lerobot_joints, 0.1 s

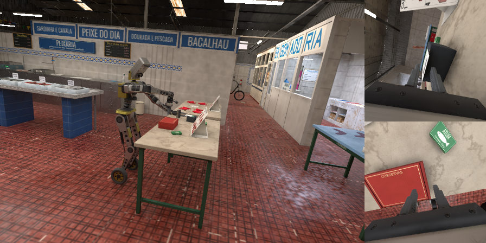R joints 98 24 -106 77 100 -79 52, 520 -115 196, 0 0 -100, 0 -100 0, 40. L joints 27 43 -44 51 41 30 -74, 620 415 75, 99 -12 0, 0 0 -100, 26. Torso joints 445. Base. Camera 1049 -2252 711, -16 95 -26, 98 20 10
{"right_j1.pos": 98.2, "right_j2.pos": 23.9, "right_j3.pos": -105.9, "right_j4.pos": 77.4, "right_j5.pos": 100.3, "right_j6.pos": -79.5, "right_j7.pos": 51.5, "right_grip.pos": 37, "left_j1.pos": 27.1, "left_j2.pos": 42.7, "left_j3.pos": -43.7, "left_j4.pos": 51.0, "left_j5.pos": 40.6, "left_j6.pos": 30.0, "left_j7.pos": -73.8, "left_grip.pos": 24, "t1.pos": 445.5, "forward.pos": 0.0, "left.pos": 0.0, "turn_left.pos": 0.0}

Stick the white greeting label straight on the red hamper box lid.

{"right_j1.pos": 98.2, "right_j2.pos": 23.9, "right_j3.pos": -105.9, "right_j4.pos": 77.4, "right_j5.pos": 100.3, "right_j6.pos": -79.5, "right_j7.pos": 51.6, "right_grip.pos": 37, "left_j1.pos": 30.0, "left_j2.pos": 40.9, "left_j3.pos": -45.3, "left_j4.pos": 47.2, "left_j5.pos": 39.2, "left_j6.pos": 30.5, "left_j7.pos": -72.1, "left_grip.pos": 24, "t1.pos": 445.5, "forward.pos": 0.0, "left.pos": 0.0, "turn_left.pos": 0.0}
